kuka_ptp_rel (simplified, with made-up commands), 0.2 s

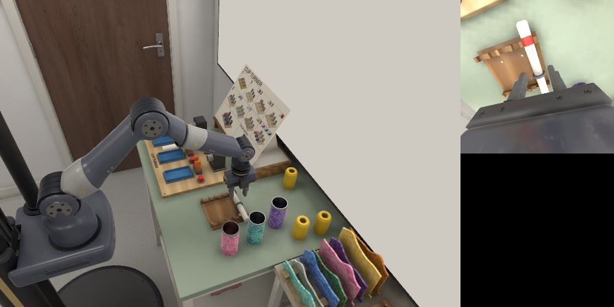R joints 3 57 59 0 64 -93, 636 -32 69, -1 0 -100, 100 -1 -1, 45. Torso joints 538. Base. Camera 260 -776 977, 31 70 -65, 93 -37 5

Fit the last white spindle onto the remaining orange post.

PTP_REL {A1 0.03, A2 0.59, A3 1.00, A4 0.20, A5 -1.97, A6 -0.15}
